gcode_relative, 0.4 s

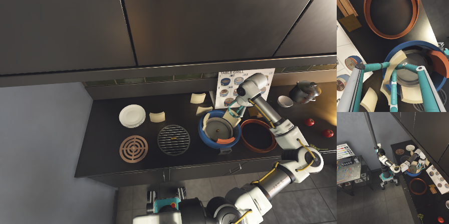R 543 -489 1066, 0 -2 -100, -51 86 -2, 8, tips 0 -15 198, 3 7 196, -4 7 196. Base. Head -6 56. Camera 87 -18 1852, 55 -5 -83, -10 -100 -1

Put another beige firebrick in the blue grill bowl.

G91 G1 X0.3 Y0.0 Z-9.5 A0.0 B0.0 C0.0 S33.1
